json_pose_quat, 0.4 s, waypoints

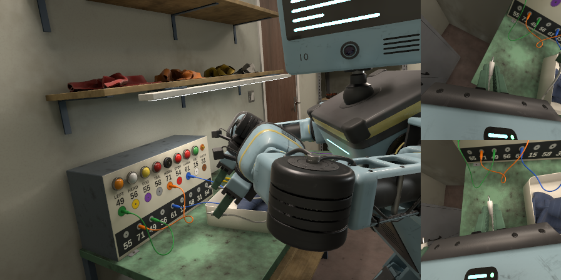R 494 -99 235, 56 -14 -82, -26 -97 -1, 11. L 478 89 233, 60 -16 -79, -26 -97 0, 10. Base. Camera 419 783 560, 9 -98 -20, -99 -7 -10
{"right": {"position": [0.494, -0.099, 0.235], "rotation": [0.033, 0.945, -0.128, 0.300], "gripper": 0.011}, "left": {"position": [0.478, 0.089, 0.233], "rotation": [0.042, 0.936, -0.125, 0.325], "gripper": 0.010}, "base": [0.000, 0.000, 0.000]}

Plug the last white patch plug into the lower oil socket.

{"right": {"position": [0.493, -0.099, 0.235], "gripper": 0.000}, "left": {"position": [0.477, 0.089, 0.233], "gripper": 0.000}, "base": [0.002, -0.007, -0.006]}
